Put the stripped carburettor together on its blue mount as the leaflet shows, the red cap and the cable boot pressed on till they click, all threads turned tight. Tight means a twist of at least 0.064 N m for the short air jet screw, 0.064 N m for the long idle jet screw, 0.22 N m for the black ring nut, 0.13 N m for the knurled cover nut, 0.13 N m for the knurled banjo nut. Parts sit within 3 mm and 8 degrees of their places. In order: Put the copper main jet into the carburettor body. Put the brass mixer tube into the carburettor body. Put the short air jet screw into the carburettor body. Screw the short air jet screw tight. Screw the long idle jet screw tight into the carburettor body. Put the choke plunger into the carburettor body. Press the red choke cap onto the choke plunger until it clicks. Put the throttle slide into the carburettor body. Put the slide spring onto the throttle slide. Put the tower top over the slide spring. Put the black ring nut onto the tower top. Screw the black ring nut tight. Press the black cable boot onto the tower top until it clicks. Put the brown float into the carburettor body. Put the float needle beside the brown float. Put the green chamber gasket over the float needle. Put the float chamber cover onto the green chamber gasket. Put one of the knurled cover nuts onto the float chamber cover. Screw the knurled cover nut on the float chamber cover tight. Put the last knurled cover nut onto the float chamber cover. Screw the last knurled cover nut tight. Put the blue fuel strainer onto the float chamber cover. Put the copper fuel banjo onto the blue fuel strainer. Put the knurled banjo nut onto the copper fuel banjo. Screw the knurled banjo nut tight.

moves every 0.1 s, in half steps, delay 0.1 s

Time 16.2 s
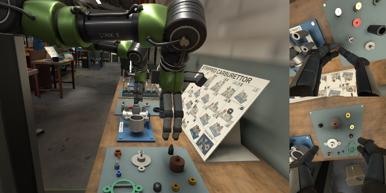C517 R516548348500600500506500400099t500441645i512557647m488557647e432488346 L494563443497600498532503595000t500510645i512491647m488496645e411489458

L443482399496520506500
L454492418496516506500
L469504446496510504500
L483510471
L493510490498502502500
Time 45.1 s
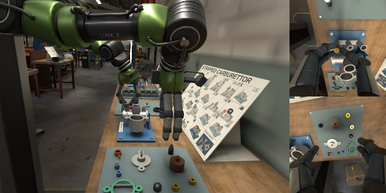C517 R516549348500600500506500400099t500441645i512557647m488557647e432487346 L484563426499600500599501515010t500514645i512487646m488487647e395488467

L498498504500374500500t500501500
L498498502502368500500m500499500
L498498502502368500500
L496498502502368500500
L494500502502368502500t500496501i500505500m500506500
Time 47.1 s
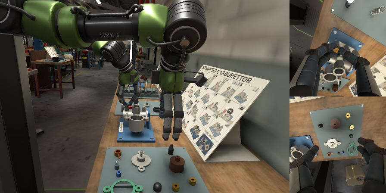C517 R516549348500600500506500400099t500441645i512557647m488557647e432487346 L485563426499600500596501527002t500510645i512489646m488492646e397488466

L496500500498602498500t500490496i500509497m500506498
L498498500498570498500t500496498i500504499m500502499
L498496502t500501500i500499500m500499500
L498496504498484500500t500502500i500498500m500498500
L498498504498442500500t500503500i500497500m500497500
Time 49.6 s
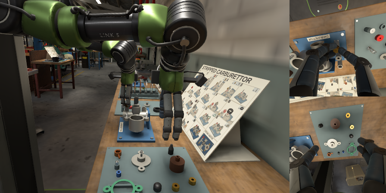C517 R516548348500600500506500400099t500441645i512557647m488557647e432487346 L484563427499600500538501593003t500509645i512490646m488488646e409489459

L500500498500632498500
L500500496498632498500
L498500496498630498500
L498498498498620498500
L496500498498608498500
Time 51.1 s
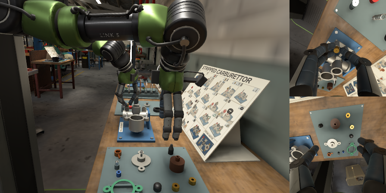C517 R516549348500600500506500400099t500441645i512557647m488557647e432487346 L484563427500600499570501571010t500513644i512486646m488486646e402489463

L496498502502368502500t500501501i500501500m500500501
L494500502502368502500t500497501i500504500m500503501
L494500502502370502500m500504501
L494500502502402502500t500496500i500499500m500505500
L496500500500446502500t500499500i500501500m500502500
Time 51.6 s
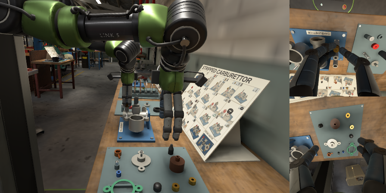C517 R516549348500600500506500400099t500441645i512557647m488557647e432487346 L484563427501600500480500598006t500511646i512488647m488488647e415489455

L498502500t500495497i500505498m500505497
L498502500t500491496i500508497m500508496
L498502502500532502500m500507497
L500502500500578502500m500505498
L500500500500614500500
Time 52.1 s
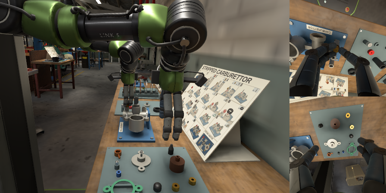C517 R516549348500600500506500400099t500441645i512557647m488557647e432487346 L484563427500600500491500600003t500510645i512489646m488490646e414489455

L502500500500628500500t500491496i500508497m500505498
L500500500500632500500t500490495m500506497
L500500498500634500500t500489495i500510497m500508497
L500500498500634498500
L498500498498632498500
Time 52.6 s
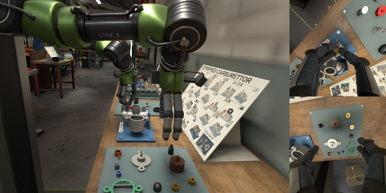C517 R516549348500600500506500400099t500441645i512557647m488557647e432487346 L485563427499600500580501560003t500510645i512489646m488491646e402489464

L498500498498624498500i500510496
L496500498498612498500
L496500500498598498500t500492496i500507497m500505498
L498498500498564498500t500497499i500502499m500502499
L498496502498526498500t500501500i500499500m500499500
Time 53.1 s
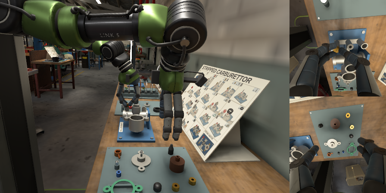C517 R516549348500600500506500400099t500441645i512557647m488557647e432487346 L485563426499600501598501482003t500511645i512489646m488491646e393487467

L498496502498476498500t500502500i500498500m500498500
L498498504500436500500t500503500i500497500m500497500
L498498504500406500500i500497500m500497500
L500498504500388498500m500497500
L500498504500376498500
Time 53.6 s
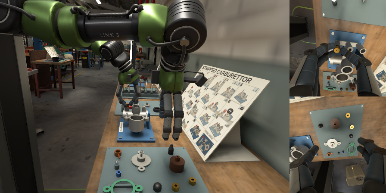C517 R516548348500600500506500400099t500441645i512557647m488557647e432487346 L484563427499600500595501530011t500514645i512486646m488487646e397488467

L498498502500370498500
L498498502502368500500
L496498502502368500500m500501500
L496498502502368502500t500496500i500504500m500504500
L494500500500368502500
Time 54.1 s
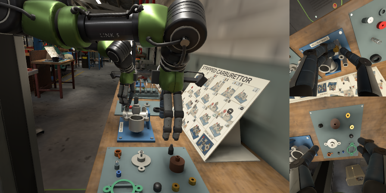C517 R516549348500600500506500400099t500441645i512557647m488557647e432487346 L484563427501600500523500597010t500513645i512486646m488486646e410489458

L494502500500386502500i500501500m500504500
L494502500500428502500i500498500m500499500
Lt500497499i500503499m500502499
L498500500t500492497i500507498m500506498
Lt500492496i500508497m500507497
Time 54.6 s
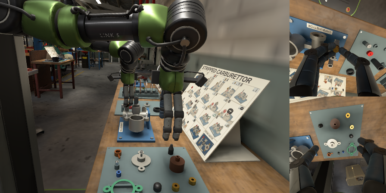C517 R516549348500600500506500400099t500441645i512557647m488557647e432488346 L483563427501600500472500596005t500510645i512488646m488489646e416489454

L498500502500500502500i500506498m500506498
Lt500493497i500507498m500506498
hold
L498500500500518500500
L500500500500560500500
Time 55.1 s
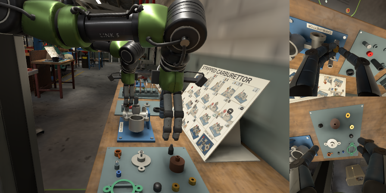C517 R516549348500600500506500400099t500441645i512557647m488557647e432488346 L484563427500600500474500597003t500510645i512489646m488489646e416489454

L502500500500600500500
L502500500500624500500t500492497
L502500500500630498500t500491496i500507497m500506498
L502500500500630498500t500489495i500508497m500507497
L500500498500630498500m500508497
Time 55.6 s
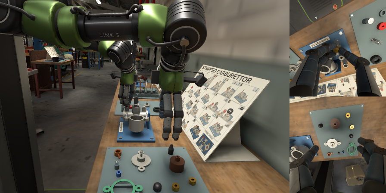C517 R516549348500600500506500400099t500441645i512557647m488557647e432488346 L484564427499600500560500580003t500510644i512489646m488490646e405489461

L500500498498632500500
L498500498498628498500
L498500498498616498500
L496500498498604498500
L498498500498576498500t500495498i500504499m500504499
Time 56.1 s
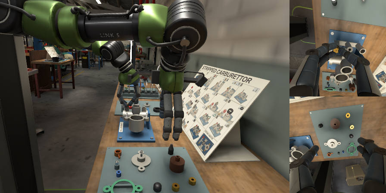C517 R516549348500600500506500400099t500441645i512557647m488557647e432487346 L485564426499600501600501497002t500510644i512490646m488490646e394487467

L498496500498542498500t500501500i500499500m500499500
L496496502498494498500t500502500i500498500m500498500
L496496504498450500500t500503500i500497500m500497500
L498498504498416500500i500497500
L500498504500394500500i500498500m500498500
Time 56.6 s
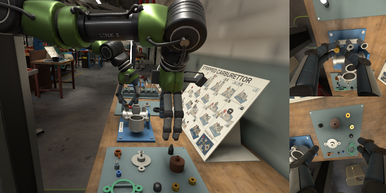C517 R516549348500600500506500400099t500441645i512557647m488557647e432487346 L484563426499600500600501505010t500514645i512487646m488487646e394487467

L500498504500380500500
L498498502502372500500
L498498502502368500500
L496498502502368500500
L494498502502368500500t500499501i500503500m500503500
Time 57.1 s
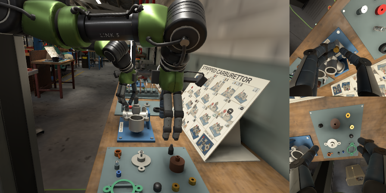C517 R516549348500600500506500400099t500441645i512557647m488557647e432487346 L484563427501600499551501586011t500514645i512486646m488486646e406489461

L494498502502368502500t500497501i500504500m500504500
L494498502502372502500t500496500i500504500m500504500
L496500502500410504500t500495500i500499500m500502500
L496502500500454504500t500498499i500502499
Lt500494497i500506498m500505498
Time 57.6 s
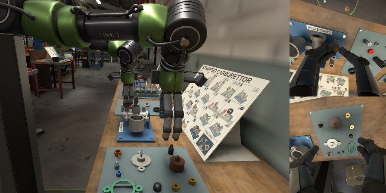C517 R516549348500600500506500400099t500441645i512557647m488557647e432487346 L483563427501600500473500596006t500510646i512487647m488488647e416489454

L498502500500502502500t500490495i500510496m500509496
L500502500500542500500i500509497
L500502500498586500500t500493497i500507498m500506498
L502502500498618500500t500492496i500508497m500506498
L502500500500630500500t500490496i500508497m500507498
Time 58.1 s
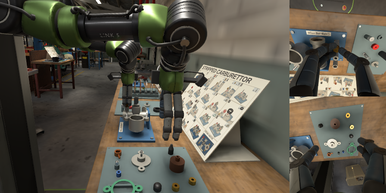C517 R516549348500600500506500400099t500441645i512557647m488557647e432487346 L484563427500600499514501599003t500510645i512489646m488490646e411489457

L502500498500632500500t500489495i500509496m500508497
L500500498500632500500
L500500498500632498500
L498500498498632498500
L498500498498622498500
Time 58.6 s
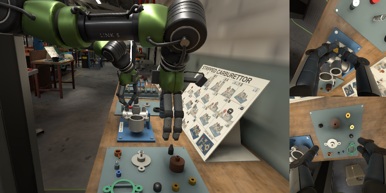C517 R516549348500600500506500400099t500441645i512557647m488557647e432487346 L485563426498600500592501538002t500510644i512490646m488490646e399488466

L496500498498610498500
L496500498498592498500t500493497i500505498m500505498
L498498500498558496500t500498500i500501500m500501500
L498496502498516498500t500501500i500499500m500499500
L496496502500466500500t500502500i500498500m500498500
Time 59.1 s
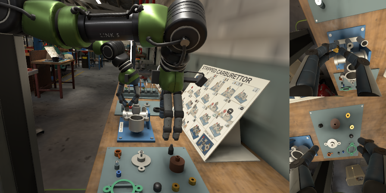C517 R516549348500600500506500400099t500441645i512557647m488557647e432488346 L485563426500600500598500480005t500511645i512489646m488489646e392487467

L498498504500428500500t500503500i500497500m500497500
L498498504500402500500i500497500
L500498504500386498500t500501499i500499500
L498498502500374498500
L498498502502370498500
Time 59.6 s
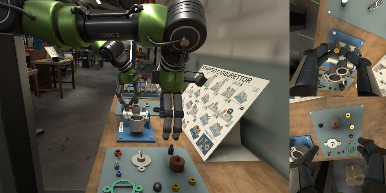C517 R516548348500600500506500400099t500441645i512557647m488557647e432487346 L484563427500600499586501552011t500514645i512486646m488486646e399488465

L498498502502368500500
L496498502502368502500
L494500502500368502500t500498501i500504500m500499500
L494502500500368502500
L494502500502394502500t500497501i500499500
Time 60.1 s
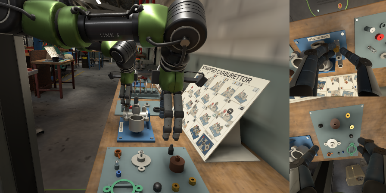C517 R516549348500600500506500400099t500441645i512557647m488557647e432487346 L484563427501600499499501600009t500513645i512489646m488485646e413489456

L496500500502438502500t500496500
L498500502t500495500
L500500500498494502500t500495500
Lt500497498i500502499m500503499
Lt500493496i500506498m500506498
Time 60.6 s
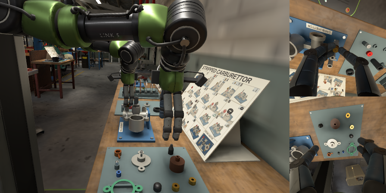C517 R516548348500600500506500400099t500441645i512557647m488557647e432488346 L483563427500600500471500596006t500509646i512487646m488485646e416489454

L500500498500526500500t500489494i500509497m500510497
L502500498500568500500m500508497
L502500498498608500500t500489495i500509498
L502498498498626500500
L502498498500632500500i500508497m500505498
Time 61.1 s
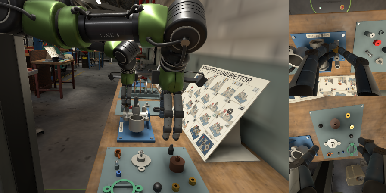C517 R516549348500600500506500400099t500441645i512557647m488557647e432487346 L484564427499600499526501597003t500509645i512489646m488489645e410489458

L500500498500632498500
L500500496500634498500
L498498496498634498500
L498498496498626498500
L496498498498614498500
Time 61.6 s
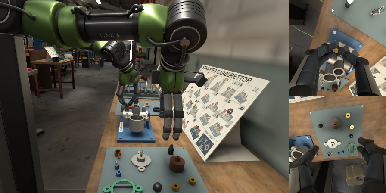C517 R516549348500600500506500400099t500441645i512557647m488557647e432488346 L485564426499600500596501527003t500509645i512489646m488489645e397488466

L496498498498602498500t500491496i500506498m500504499
L496496498498572498500t500496498i500503499m500502499
Lt500501500i500499500m500499500
L496496502500486498500t500502500i500498500m500498500
L496496504500442500500t500503500i500497500m500496500
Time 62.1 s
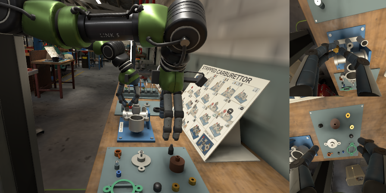C517 R516548348500600500506500400099t500441645i512557647m488557647e432488346 L485563426499600500599501483006t500511645i512488646m488488646e393487467

L498496504500412498500
L498498504500392498500i500499500
L498498504500378498500m500501500
L500498502500370498500m500502500
L498498502502368500500
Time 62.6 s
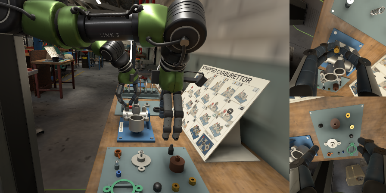C517 R516549348500600500506500400099t500441645i512557647m488557647e432487346 L484563427500600499578500562010t500513645i512486646m488486646e401488464

L496498502502368502500
L496498502502370502500t500496500i500504500m500498501
L494500500500370502500
L494500500500380502500t500496501
L496500500500418502500t500499500i500501500m500501500
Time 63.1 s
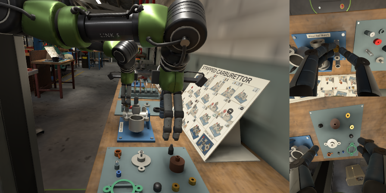C517 R516549348500600500506500400099t500441645i512557647m488557647e432487346 L483563427501600500488500599007t500511646i512489646m488484647e414489456

L498500500t500494496i500503498m500506498
L500502500t500490494i500507497m500509497
L500502500500508502500t500489495i500508497m500509497
L502502498498550502500
L504500498498594500500
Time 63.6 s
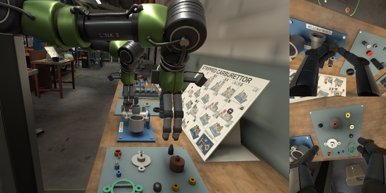C517 R516549348500600500506500400099t500441645i512557647m488557647e432487346 L483563427500600501481500598003t500509644i512490645m488487646e415489455

L504500498498622500500
L504500498500632500500i500507497
L502500498500634500500
L500500496500634498500
L498500496498632498500i500510496m500503499
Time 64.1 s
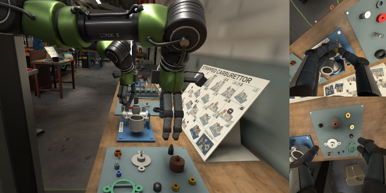C517 R516549348500600500506500400099t500441645i512557647m488557647e432487346 L485564427499600500572501569002t500509644i512488646m488491645e403489463

L496500496498630498500
L496500498498620500500t500490495i500510497m500503499
L494500500498608498500
L496498500498584498500t500494498i500506498m500499500
L496496502498550498500t500500501i500501499
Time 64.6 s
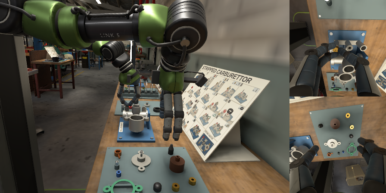C517 R516549348500600500506500400099t500441645i512557647m488557647e432488346 L485564426499600500599501488000t500508644i512487647m488496643e394487467

L494496504500506498500t500502500i500499499m500496501
L494496506500458500500t500503500i500499499m500494501
L496498508498424500500t500503500i500498500m500492502
L496500508498400500500i500498500
L496500508500382500500m500493502
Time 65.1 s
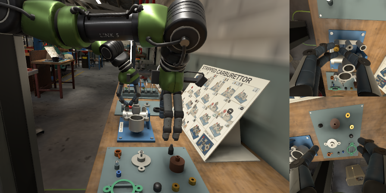C517 R516549348500600500506500400099t500441645i512557647m488557647e432487346 L485563426500600499598500518006t500513645i512484646m488494643e395488467

L496502506502372500500i500501500m500493503
L496502506502368500500i500502500m500493503
L496500504502368500500m500494502
L496498504502368500500t500499500m500493502
L494500502502368502500t500496500i500505500m500497501
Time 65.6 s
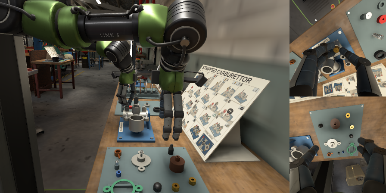C517 R516549348500600500506500400099t500441645i512557647m488557647e432488346 L484563427501600499535500594011t500513645i512485646m488485646e408489459

L494502500500370502500
L496500500500402502500t500496500i500505500
L498500500500448502500t500499500i500501500m500501500
L498500500500482502500t500494497i500504498m500505498
Lt500490495i500507496m500509497
